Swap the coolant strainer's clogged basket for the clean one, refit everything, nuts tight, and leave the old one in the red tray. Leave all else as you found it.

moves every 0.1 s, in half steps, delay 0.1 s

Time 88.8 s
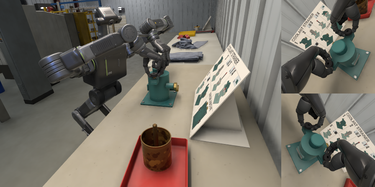C526 R509569434500600500598500520027t515525625i524566626m507567626r490542556l478542551e416541399 L521569470500600500434500575026t515475624i524434626m506433625r490458556l478459551e540524560

Rt500499500i500502500 Lt500502500i500498500m500498500
Rt500498500i500503500m500503500 Lt500503500i500497500m500498500
R499498503t500492500i500509500m500508500r500499503l500499503 Lt500508500i500491500m500491500r500501504l500500502
Rm500508500r500499504 Lt500507500i500491500l500501503
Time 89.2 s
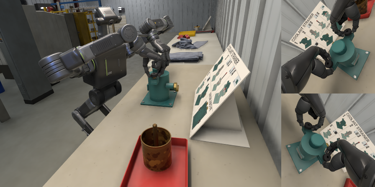C526 R509569434500600500598500520035t515521625i524571626m507572626r490542557l478541551e416541399 L521569470500600500434500575035t515479624i524429626m506428626r490458557l478459552e540524560

Rr500499507l501498506 Lm500494500r501503504l501502506
Ri500502500l500499503 Lm500499500r500501505
Rr500500504 Ll500500503
Rr500500502l500500502 Lr500499503l500500502
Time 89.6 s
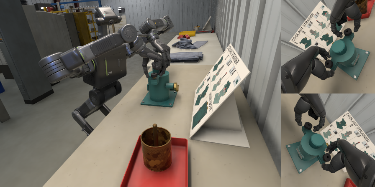C526 R509569434500600500598500520046t515516625i524577626m507577626r490541564l478540556e416541399 L521569470500600500434500575046t515484624i524423626m506423626r490460563l478461557e540524560

R507498507r500500502 L505498492r500500502l500500502
R524500518 L511498476r500500502
R535500525r500500501l501500502 L518498476e495498482
R532500524 L519498497
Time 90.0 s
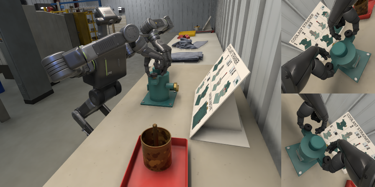C526 R513569436500600500598500520051t515511625i524577626m507577626r490541565l478540558e420540400 L523569467500600500434500575051t514489624i524423626m506423626r490460566l478461559e540524558

R529498519t500506500 L525498510t501495500
R534498512t500511500 L534500509t500492500
R534500497t498513499m500500499l500499500 L537500498t498490500
R530500480t495515499 L534500483t497486500
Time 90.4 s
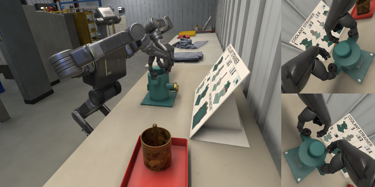C526 R518569439500600500598500519049t520513625i524577626m507577626r490541566l479539559e426540402 L528569468500600500434500575056t515494625i524423626m506423626r490460566l478461559e541526560

R517500468t493510499e504500502 L521500470t499483500
R499500462t492506499e491500497 L502500463t503484499
R481500467t494500499 L482498469t505489499
R467496478t496496500 L466496481t506495499
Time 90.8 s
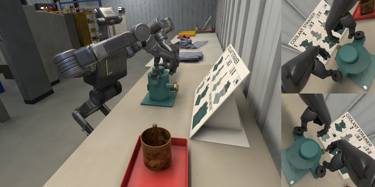C526 R521569433500600500598500519035t513526623i524577626m507577625r490540566l479539559e425540401 L531569462499600500434500575037t512475624i524423626m506423626r490460566l478461559e540526555

R463498495t499493501 L463496498t505501500
R463498509t501489502 L464498511t504506501
R470498524t504488502 L472500523t502510502
R481498534t506490501 L481500534t500513502
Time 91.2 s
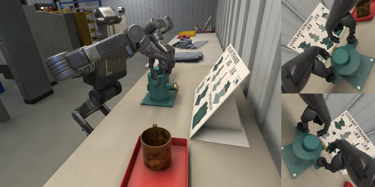C526 R514569432500600500598500519043t507518624i524577626m507577625r490540566l479539559e420541400 L524569461500600500434500575034t520471623i524423626m506423626r490460566l478461559e539525554

R498498537t510494501 L499500539t497515502
R515498538t511499500 L515500538t495514501
R527498528t510504500 L527502528t491511500
R535498513t507508500 L536502515t489505499
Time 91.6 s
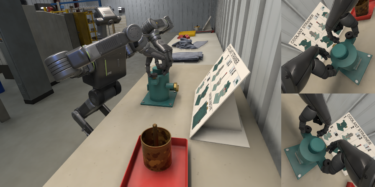C526 R515569438500600500598500520055t517506624i524577626m507577625r490540566l479539559e423540401 L524569467500600500434500575053t521491625i524423626m506423626r490460566l478461559e541526559

R534500497t502511500 L536502496t489498499
R529500482t498511500 L529500482t492494500e498500489
R513500472t495507500 L515498471t497492500
R497498466t492504500e492502495 L499496469t501491500
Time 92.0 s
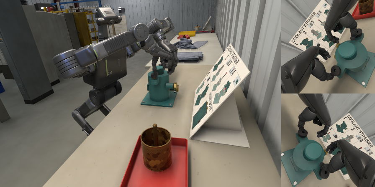C526 R521569437500600500598500520042t524520624i524577626m507577625r490540566l479539559e427540402 L531570465500600500434500575053t507491624i524423626m506423626r490460566l478461559e541526558

R480498470t491500500e478500495 L483496473t505491500
R468500476t490495500 L470498479t508492501
R461502487t492489501 L462498489t511496501
R458502501t495483502 L457498504t513502502
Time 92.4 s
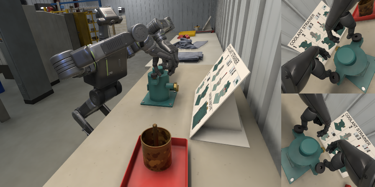C526 R518569432500600500598500519031t511531622i524577626m507577625r490540566l479539559e422540400 L529569461500600500434500575036t507474623i524423626m506423626r490460566l478461559e540525554

R463502519t500480503 L461500521t513508502
R477500534t505483502 L473502536t509514502
R497496540t509491501 L496502541t503516502
R517498534t507497500 L517502537t499513501
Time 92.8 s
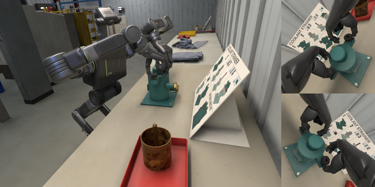C526 R513569436501600500598499520053t512508625i524577626m507577625r490540566l479539559e420540400 L522569465500600500434500575044t523482624i524423626m506423626r490460566l478461559e540525557

R529500522t505501500 L529502522t495508500
R533502507t503505500 L533502507t493503500
R530500495t501509500 L532500494t492497500
R526500481t497512500 L527500483t492492500
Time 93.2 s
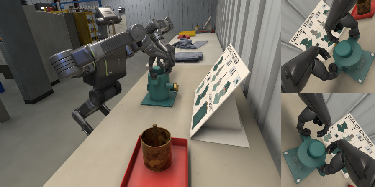C526 R519570439500600500598500519054t521507625i524577626m507577625r490540566l479539559e426540402 L528570467500600500434500575060t519498625i524423626m506423626r490460566l478461559e541527560

R515500471t494511499 L518500472t494486500
R501500464t490511499 L504498466t499483499e494494475
R483500463t488506499 L487498468t504483499
R469500470t489499500 L469498475t508487499
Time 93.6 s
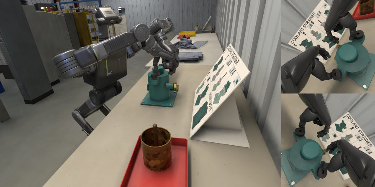C526 R521570434500600500598500519036t519526623i524577626m507577625r490540566l479539559e426541401 L531570463499600500434500575046t507483623i524423626m506423626r490460566l478461559e540526556

R460500486t491493501 L459498488t510493500
R457500504t495488502 L458498505t510501501
R465500523t500486502e480492499 L465498523t509507502
R480498535t505488502e494490502 L478500536t505512503
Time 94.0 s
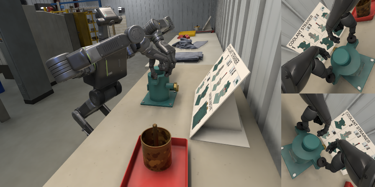C526 R514570432500600500598500519043t505519623i524577626m507577625r490540566l479539559e420541400 L524570461500600500434500575033t519471622i524423626m506423626r490460566l478461559e539525554

R498498537t508492501 L497502540t501514503
R514498536t510497501 L514502536500500500500t496513502
R526500526t510503501 L528502525t493511501
R535500513t509509501 L536502512t490506500
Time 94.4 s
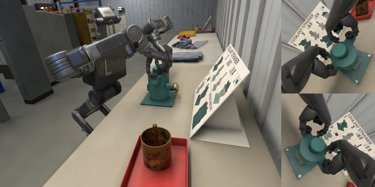C526 R515570438500600500598500520058t514504624i524577626m507577625r490540566l479539559e423540401 L524570467500600500434500575051t525489625i524423626m506423626r490460566l478461559e540525559

R534500497t505513500 L537502498t489500500
R529498482t500515500 L530502483t489493499
R515498471t496513499 L518500472t493488499
R499500465t492508499 L502498466t498486499
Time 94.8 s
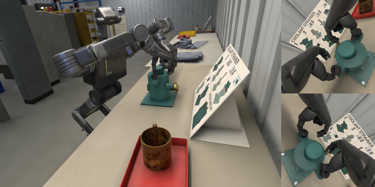C526 R521570437500600500598500520043t524519624i524577626m507577625r490540566l479539559e427540402 L531570466500600500434500575055t509492624i524423626m506423626r490460566l478461559e541527559

R483500466t491503499 L485498469t503487500
R468500473t490497500 L470498476t507490500
R461502487t492491501 L462498489t510495501e489486483
R457502504t495485502 L458500505t511501502
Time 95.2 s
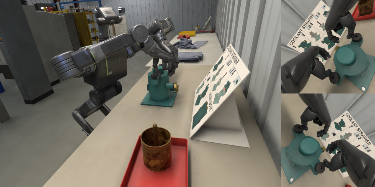C526 R518570432500600500598500519030t511531622i524577626m507577625r490540566l479539559e423541400 L529570461500600500434500575035t507473622i524423626m506423626r490460566l478461559e540526554

R463502519t500482503 L462500522t511508502
R476498532t505482502 L472502535t509514503
R481496529t510489501e491492501 L484502546t503518503
R475496509t511495501 L491500553t498517502
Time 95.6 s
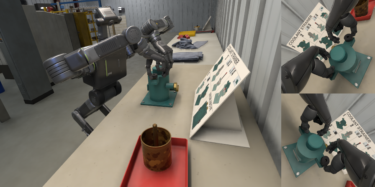C526 R512570435501600500598499520052t511510624i524577626m507577625r490540566l479539559e419541400 L522570465500600500434500575042t523479625i524423626m506423626r490460566l478461559e540525557

R472498490t506501500 L494498542t495511500
Rt501505500 L494500520t495503500
Rt499507500 Lt496497500
Lt497495500
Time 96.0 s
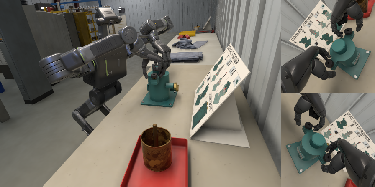C526 R509570434500600500598499520048t516513624i524577626m507577625r490540566l479539559e415542399 L522570470500600500434500575050t517488625i524423626m506423626r490460566l478461559e540525561

hold
R498496504
hold
R497496502
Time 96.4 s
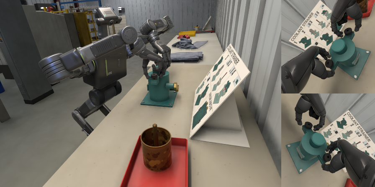C526 R509570434500600500598500520046t515516624i524577626m507577625r490540566l479539559e415542399 L522570470500600500434500575046t515484625i524423626m506423626r490460566l478461559e540525561

L499498503
R498496504
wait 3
R518498512 L505496482
R535500520 L511496469
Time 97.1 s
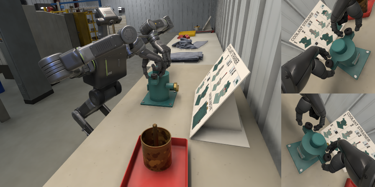C526 R509570434500600500598500520046t515516624i524577626m507577625r490540566l479539559e416541399 L522570470500600500434500575046t515484625i524423626m506423626r490460566l478461559e540525560

R538500526 L517498482
R531500523 L522498505
R531500515t500509500 L528498510t501494499
R537500505t499512500 L535500503t498492499
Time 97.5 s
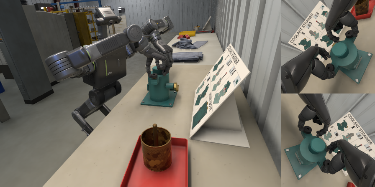C526 R515570438500600500598500520055t517507625i524577626m507577625r490540566l479539559e424540401 L524570467500600500434500575053t518490625i524423626m506423626r490460566l478461559e541526560

R533500488t496514499 L534500490t497489499
R524500475t494513499 L527498475t498485499
R508498464t492508499 L510498467t501484499
R490498466t494502499 L493498464t505486499e490490470
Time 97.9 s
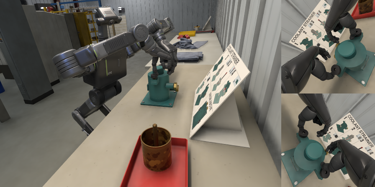C526 R521570437500600500598500520039t518523624i524577626m507577625r490540566l479539559e427541402 L531570466500600500434500575048t510486624i524423626m506423626r490460566l478461559e541527558

R474498474t495497500 L475496473
R464498485t497494500 L462496486t507498500
R462498501t499490501 L462496503t505503501
R465498516t503487502e477494498 L466498517t504507502
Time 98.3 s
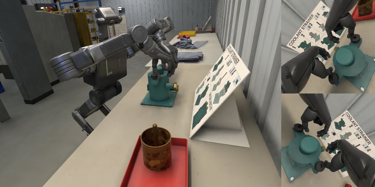C526 R517570431500600500598500519035t509527622i524577626m507577625r490540566l479539559e422542400 L527570460500600500434500575034t515472622i524423626m506423626r490460566l478461559e539525554

R476498530t506488502 L476500530t502510502
R489498538t510491502 L489500538t499513502
R506498539t511496501 L505500542t496513501
R522496534t511501501 L520500542t493512501
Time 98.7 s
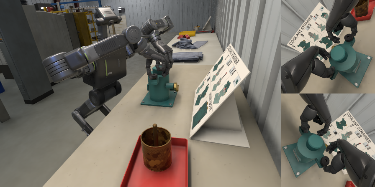C526 R513570435500600500598500520053t510509624i524577626m507577625r490540566l479539559e420540400 L522570464500600500434500575041t523479624i524423626m506423626r490460566l478461559e540525558

R536498527t508506500 L538502533t490508500
R543498515t504509500 L543500522t490502500
R542500492t500509500 L499500510t495499500
R534498471t498506500 L448498505t500496500
